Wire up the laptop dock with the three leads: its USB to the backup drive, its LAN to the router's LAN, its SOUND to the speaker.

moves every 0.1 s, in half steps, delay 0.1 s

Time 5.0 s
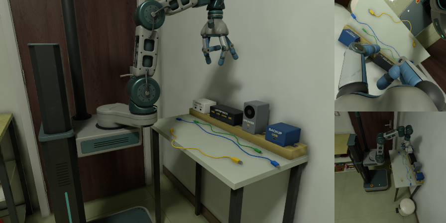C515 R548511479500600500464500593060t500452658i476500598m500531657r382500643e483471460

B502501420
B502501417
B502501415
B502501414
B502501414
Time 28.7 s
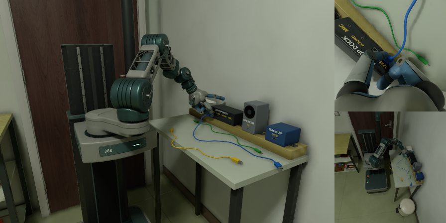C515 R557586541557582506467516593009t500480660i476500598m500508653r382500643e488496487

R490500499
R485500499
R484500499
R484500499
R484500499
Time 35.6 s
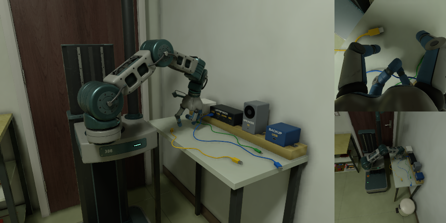C515 R524590520483594529594506534058t500453657i594500653m500530658r523500623e490503455

R451476484524536537500i507500498r501500493e490518453
R453474483520530536500i507500498r501500493e494518460
R459474485515524532500i506500498r501500493e497518470
R466478487510518526500i506500498r501500493e495512475
R474484489508512520500i506500498r500500493e499510483
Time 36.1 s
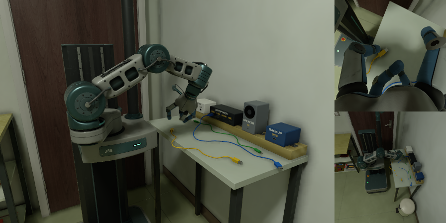C515 R512583517469581549595530511058t500453657i604500650m500530658r524500612e487507446

R485490495505506512500i506500498r500500494e501508492
R494496498i506500497r500500494e501502496
Ri506500497r500500494
Ri506500496r499500494
Ri506500497r499500494
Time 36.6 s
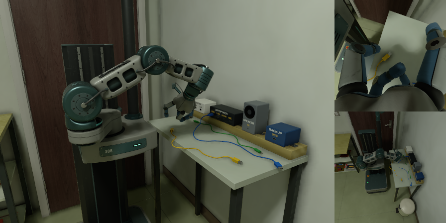C515 R510582516466579552593534509058t500453657i612500646m500530658r524500604e487507444

Ri505500497
R500506500
R500512500i501500499r500500499
R500524500
R500536500
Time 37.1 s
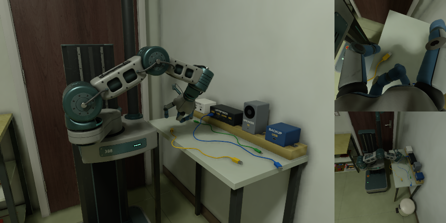C515 R510585516466579551593535509058t500453657i618500643m500530658r524500599e487509445

R500544500
R500546500
R500536500
R500524500
R500510500
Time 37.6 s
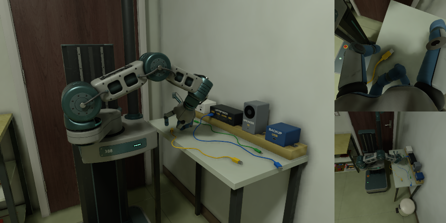C515 R511594516466579551593535509058t500453657i618500643m500530658r524500599e488513446

hold
hold
Rm500492501
hold
hold
hold
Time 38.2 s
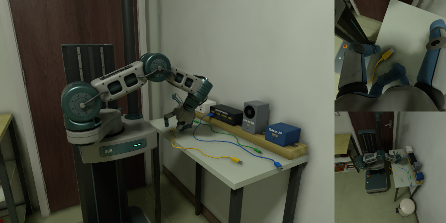C515 R511595516466579551593534509052t500453657i618500643m500524659r524500599e488514446

Rm500499500
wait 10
Rm500486495
Rm500482491
Rm500483491
Rm500485491
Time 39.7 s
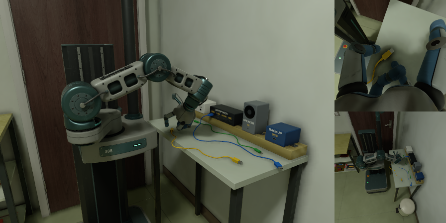C515 R511595516466579551593534509041t500453657i618500643m500513655r524500599e488514446

Rm500487493
hold
hold
hold
hold
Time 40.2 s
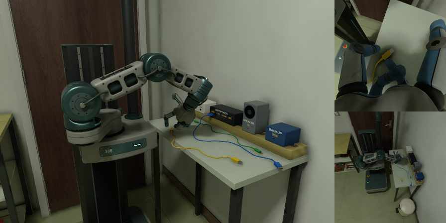C515 R511595516466579551593534509023t500453657i618500643m500495645r524500599e488514446

R498508499
R499516497502498501500
R499522497e501520498
R501524498
R498522499
R500514500501500498500
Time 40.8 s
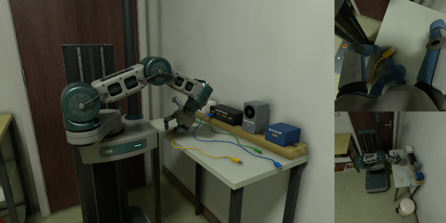C515 R510600516465578552593535510022t500453657i618500643m500494645r524500599e489517446

R500508500
hold
Rm500501501
hold
Rt500511500m500502502
Rt500517500m500503503
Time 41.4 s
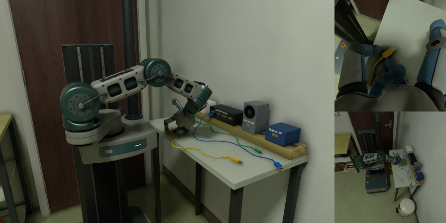C515 R510601516466578552594534510022t500453657i618500643m500494644r524500599e488518446

Rt500514500m500504503
Rt500508500m500504504
Rt500511498
Rt500514497m500503502
Rt500516496m500502501
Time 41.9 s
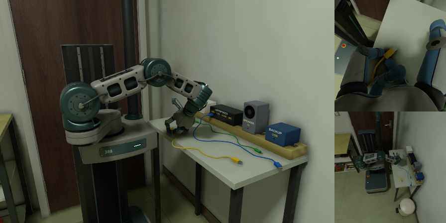C515 R510601516465578552593534511009t500467658i618500643m500496646r524500599e489518446

Rt500516494m500500499
Rt500515493m500498497
Rm500495495
Rt500512493m500492494
Rt500510494m500490494
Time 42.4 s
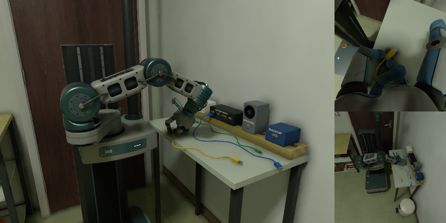C515 R510600516465578552593535511007t500471657i618500643m500498646r524500599e489518446

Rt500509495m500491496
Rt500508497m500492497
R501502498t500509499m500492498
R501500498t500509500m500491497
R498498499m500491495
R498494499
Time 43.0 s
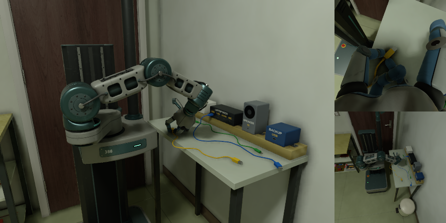C515 R511600516466578552593534510007t500468659i618500643m500495648r524500599e489517446

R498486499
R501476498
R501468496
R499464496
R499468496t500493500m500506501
